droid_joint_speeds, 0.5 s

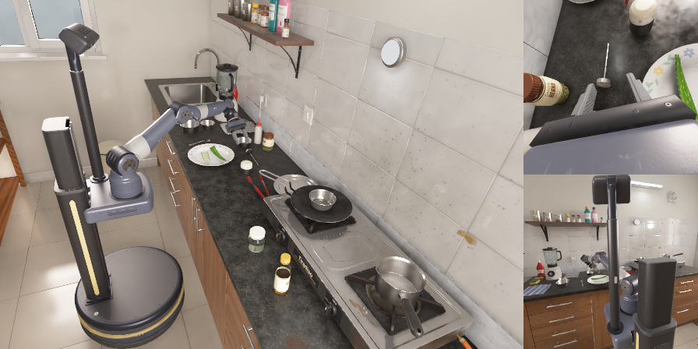R joints -26 70 23 -45 94 -82, 709 140 85, 21 -68 -70, -95 -30 0, 58. Torso joints 487. Base. Camera 55 -1456 931, 38 76 -53, 91 -40 8

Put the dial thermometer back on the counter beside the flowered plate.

[-0.04, -0.22, 0.26, 0.00, 0.00, 0.05, 0.47, 0.000, 0.000, 0.000, 0.000]
